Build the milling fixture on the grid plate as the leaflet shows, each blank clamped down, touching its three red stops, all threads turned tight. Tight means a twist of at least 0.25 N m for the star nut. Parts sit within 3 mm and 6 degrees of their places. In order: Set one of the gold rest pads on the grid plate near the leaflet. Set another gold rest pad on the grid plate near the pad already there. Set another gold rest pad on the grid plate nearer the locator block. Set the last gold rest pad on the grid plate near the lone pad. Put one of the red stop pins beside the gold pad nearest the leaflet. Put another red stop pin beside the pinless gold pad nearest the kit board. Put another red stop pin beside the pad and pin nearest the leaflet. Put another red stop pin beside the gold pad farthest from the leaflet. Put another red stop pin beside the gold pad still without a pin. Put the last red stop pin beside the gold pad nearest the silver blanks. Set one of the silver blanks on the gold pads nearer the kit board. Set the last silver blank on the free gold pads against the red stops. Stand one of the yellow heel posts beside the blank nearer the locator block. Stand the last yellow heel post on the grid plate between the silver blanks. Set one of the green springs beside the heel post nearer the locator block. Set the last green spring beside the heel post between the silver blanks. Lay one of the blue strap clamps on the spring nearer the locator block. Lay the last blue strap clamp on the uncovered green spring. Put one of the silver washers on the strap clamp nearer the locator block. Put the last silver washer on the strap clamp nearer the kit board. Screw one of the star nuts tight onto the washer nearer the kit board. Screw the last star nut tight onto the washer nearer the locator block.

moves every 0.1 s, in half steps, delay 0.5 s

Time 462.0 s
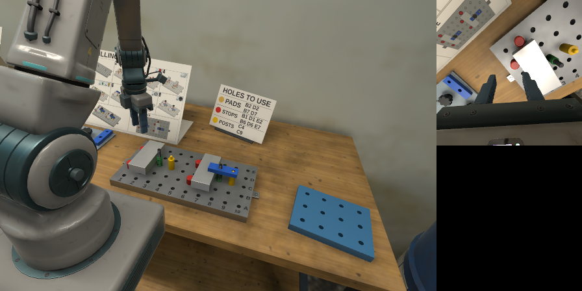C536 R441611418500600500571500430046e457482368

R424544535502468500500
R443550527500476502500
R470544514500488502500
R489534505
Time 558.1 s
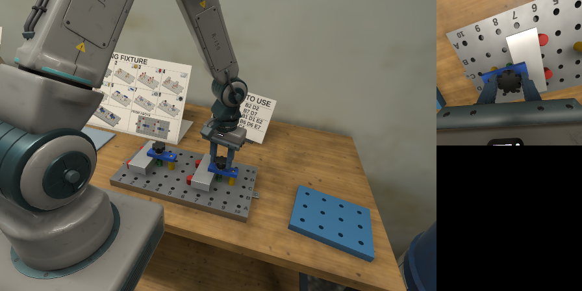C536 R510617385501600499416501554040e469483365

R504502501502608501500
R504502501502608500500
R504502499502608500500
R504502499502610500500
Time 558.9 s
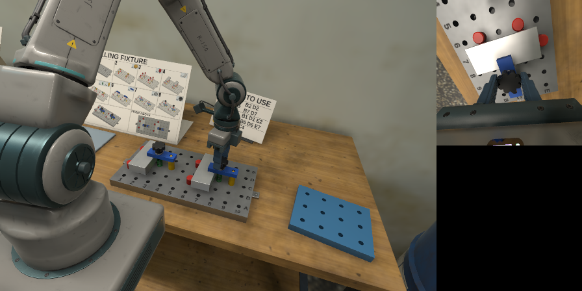C536 R510617386500600499553501585040e457489377

R501504498500588500500
R501504496500548502500
hold
R500504498498506500500
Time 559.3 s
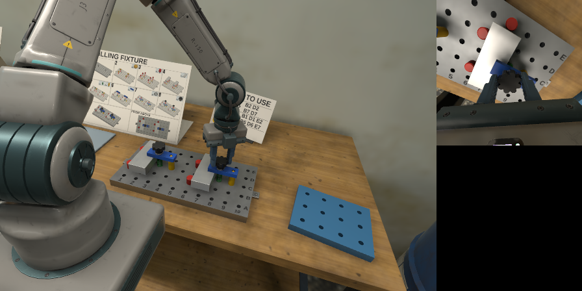C536 R511616386500600500597500523040e450494383

hold
hold
hold
R500504498500530500500
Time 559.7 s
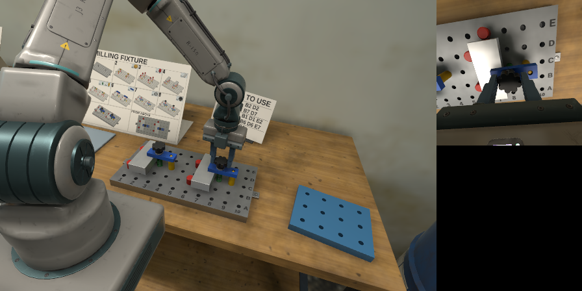C536 R511616386500600501595500467040e447498387

R500504498500552500500e486520518
R500504498500544500500
hold
R500502498
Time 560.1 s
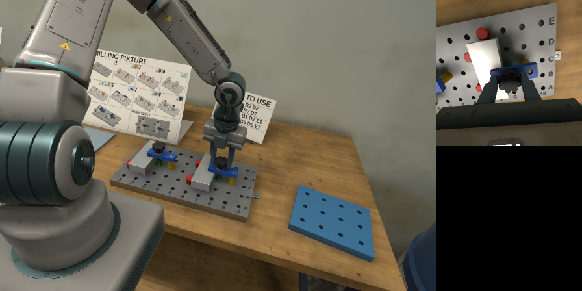C536 R511616386500600500594500466039e446498387

R500502498499508502500
hold
hold
R500502498500508502515
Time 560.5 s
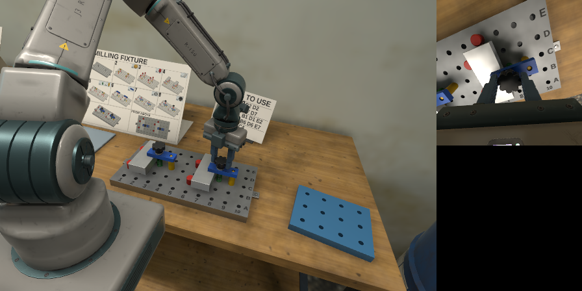C536 R511616386501600500585500447040e444500389

hold
hold
R500502500500502500500
hold
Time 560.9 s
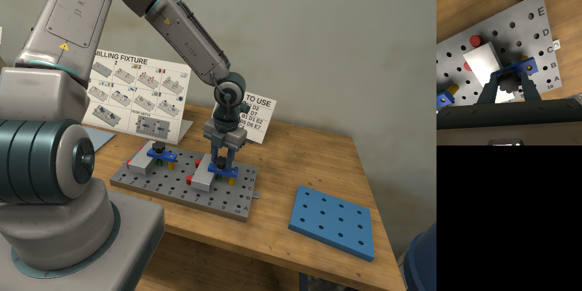C536 R511616386501600500584500446039e444501389

R500500500
hold
hold
hold
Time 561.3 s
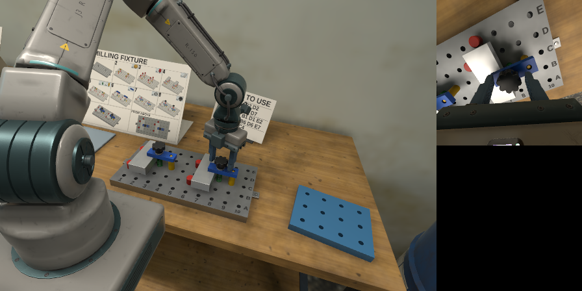C536 R511617386500600500582500443054e445501389

R500480500
R500458498
R494436491
R486422485
R478412477
R472412470e445452444
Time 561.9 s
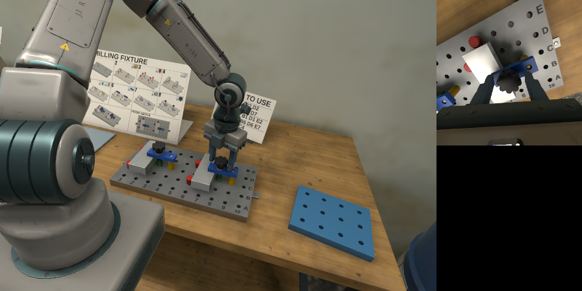C536 R511617386500600500582500443054e445501389

R467418465
R467428465498500500500
R472444470
R480464478
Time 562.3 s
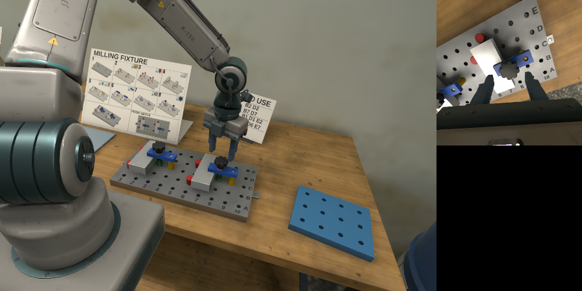C536 R510605385500600501582500443054e440494383

R489484490
R497496497
hold
hold
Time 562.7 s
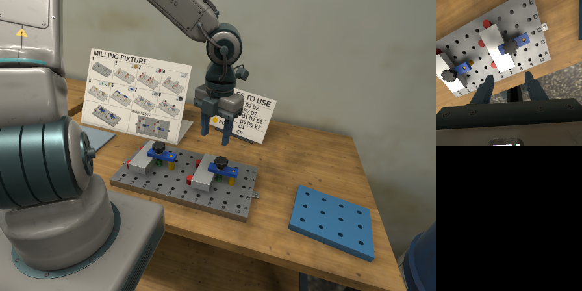C536 R503588378500600501582500443054e429484370

hold
hold
hold
hold
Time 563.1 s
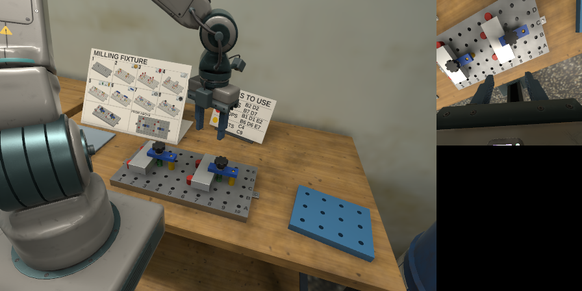C536 R501583375500600500582500443054e425482366

hold
hold
hold
hold
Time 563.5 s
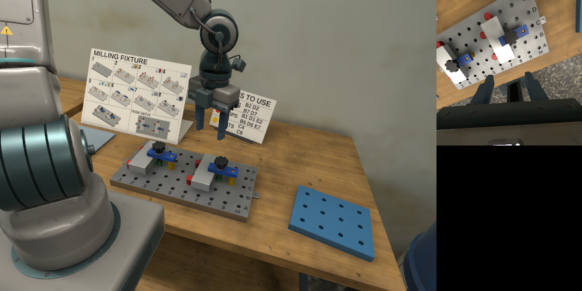C536 R501583375500600500582500443054e425482366

hold
hold
hold
hold
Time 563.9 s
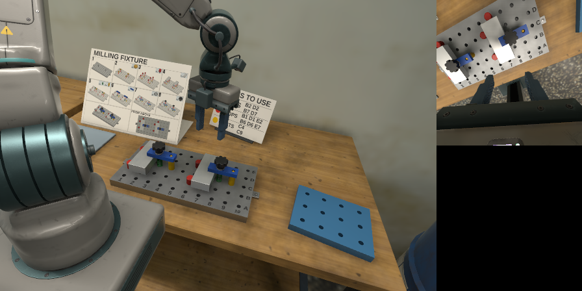C536 R501583375500600500582500443054e425482366

done
